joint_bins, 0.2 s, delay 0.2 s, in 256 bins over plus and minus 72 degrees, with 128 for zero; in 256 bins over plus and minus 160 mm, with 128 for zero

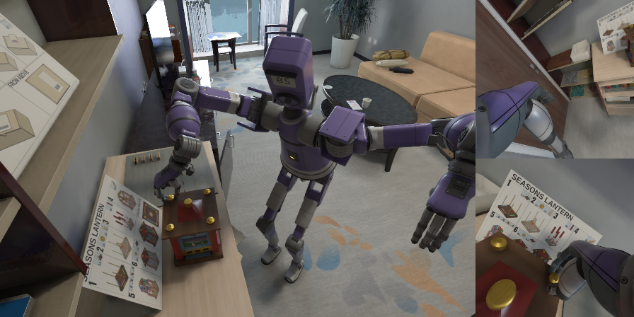R joints 146 38 -119 102 77 -81 101, 567 -192 208, -3 4 -100, 79 -62 -5, 17, tips 15 29 124, 23 61 124, 6 62 124, -10 40 60. L joints 92 121 -37 106 115 -78 -4, 300 500 368, 0 0 -100, -100 0 0, 96, tips 15 12 123, 21 -106 124, 4 -106 125, -13 -107 122. Torso joints 424. Base. Camera 860 422 893, -57 -53 -63, -66 75 -4

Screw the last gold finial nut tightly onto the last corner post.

126 120 128 116 138 117 148 6 128 129 127 128 128 128 128 128 128 128 128 128 128 128 128 128 128 128 128 255 128 128 128 128 128 128 128 128 128 128 128 128 128 128 128 128
